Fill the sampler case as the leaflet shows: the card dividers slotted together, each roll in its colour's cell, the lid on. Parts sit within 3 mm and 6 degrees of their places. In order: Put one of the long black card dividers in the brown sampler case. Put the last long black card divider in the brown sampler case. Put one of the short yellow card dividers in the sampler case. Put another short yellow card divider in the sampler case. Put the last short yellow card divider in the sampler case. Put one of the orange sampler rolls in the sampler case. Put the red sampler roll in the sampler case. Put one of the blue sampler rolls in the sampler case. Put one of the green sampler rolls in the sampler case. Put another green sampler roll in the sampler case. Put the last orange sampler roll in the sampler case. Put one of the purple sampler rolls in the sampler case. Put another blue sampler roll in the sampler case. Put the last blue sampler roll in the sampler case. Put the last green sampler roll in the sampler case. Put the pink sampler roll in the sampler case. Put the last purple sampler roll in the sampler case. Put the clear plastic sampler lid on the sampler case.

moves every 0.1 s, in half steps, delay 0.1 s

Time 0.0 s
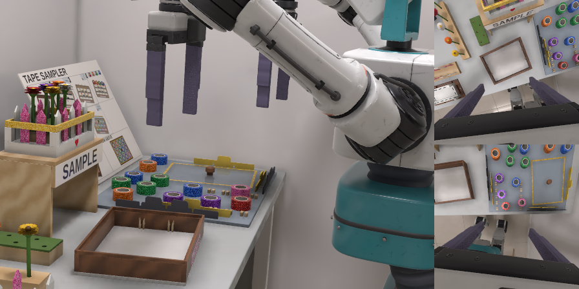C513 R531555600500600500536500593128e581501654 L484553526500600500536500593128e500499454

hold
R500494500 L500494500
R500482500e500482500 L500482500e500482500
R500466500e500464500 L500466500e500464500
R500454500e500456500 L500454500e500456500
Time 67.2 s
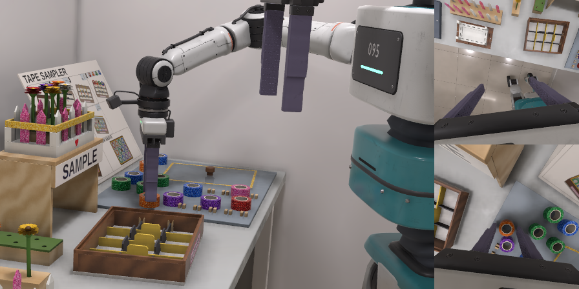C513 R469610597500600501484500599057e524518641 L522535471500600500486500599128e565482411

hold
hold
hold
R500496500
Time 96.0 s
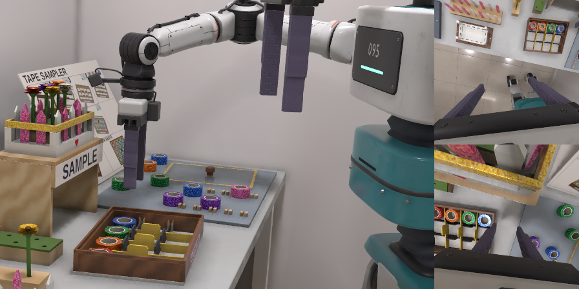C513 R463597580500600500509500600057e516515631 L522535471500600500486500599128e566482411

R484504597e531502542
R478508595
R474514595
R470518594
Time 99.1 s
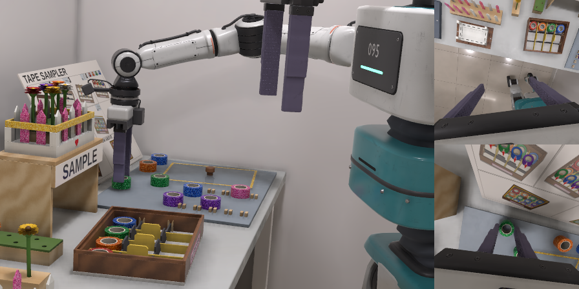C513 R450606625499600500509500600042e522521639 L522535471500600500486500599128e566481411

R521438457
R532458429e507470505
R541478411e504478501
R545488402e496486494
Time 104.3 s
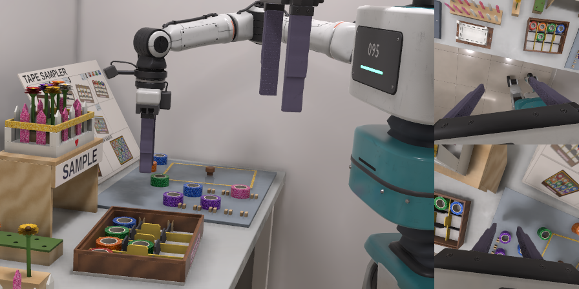C513 R466595606500600499495501600057e529516646 L523535471500600500486500599128e566482411

R490508608502494501500e532506528
R490510608e526500521
R491512606502496501500
R491514606502494501500
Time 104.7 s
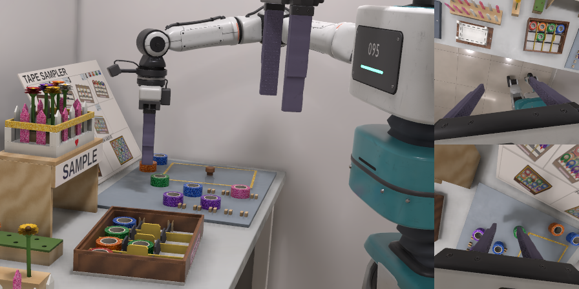C513 R464598630500600500491500600057e535517651 L523535471500600500486500599128e566482411

R491516606502494501500
R489516605500494500500
R489514605502494501500
R490514603502494501500
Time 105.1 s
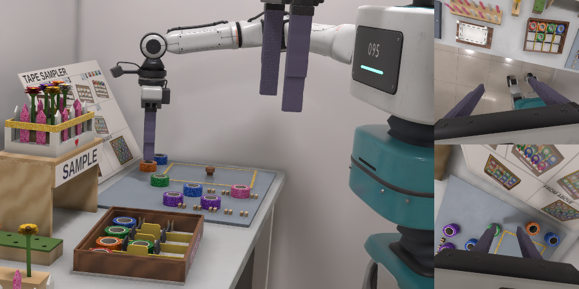C513 R462601653500600499487501599057e536520652 L522535471500600500486500599128e566481411

R492514593502496501500
R491512572502496501500
R495508547
R496502522
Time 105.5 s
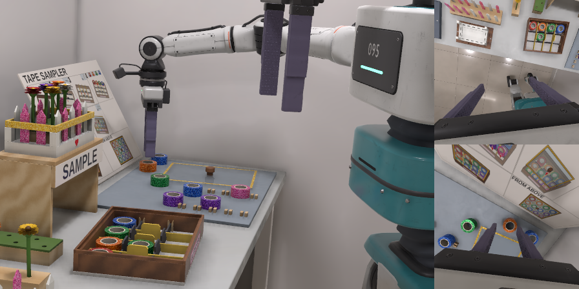C513 R461603669501600499484501599057e532523649 L522535471500600500486500599128e566481411

R499500508
hold
hold
R499514497
R497528497502500501500e495502496
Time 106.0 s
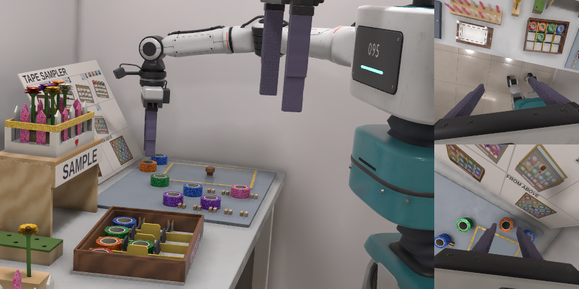C513 R461604670500600500484500599057e532524648 L522535471500600500486500599128e566481411

R496532499
R498526499
R500514500
R500504500
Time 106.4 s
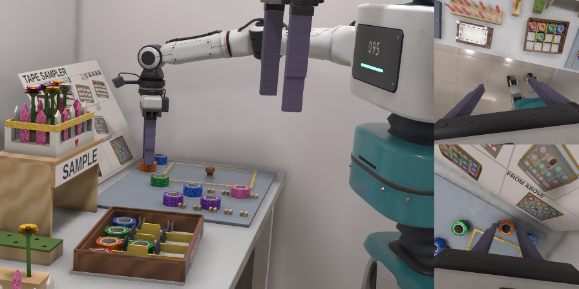C513 R461610670500600501484499599057e530525647 L522535471500600500486500599128e566481411

hold
R500500500500500500480
hold
hold
hold
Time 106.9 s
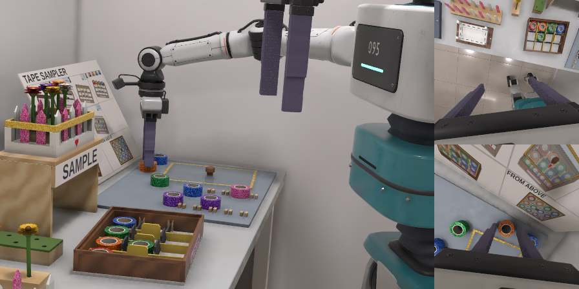C513 R461610670500600501484499599044e530525647 L522535471500600500486500599128e566481411

hold
hold
R500496500500500500494
R500476500
R501452496500498500500
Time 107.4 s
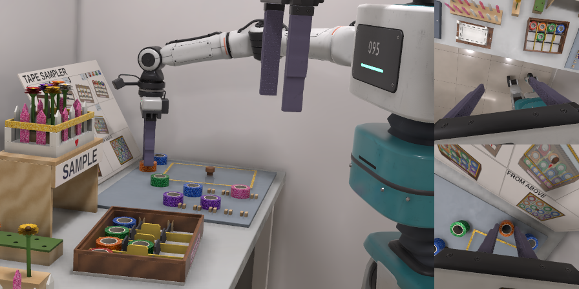C513 R461609670500600501484499599042e531524648 L522535471500600500486500599128e566481411

R502440477500494500500
R504440452500490500500
R507460426500484500500
R509480405498478499500
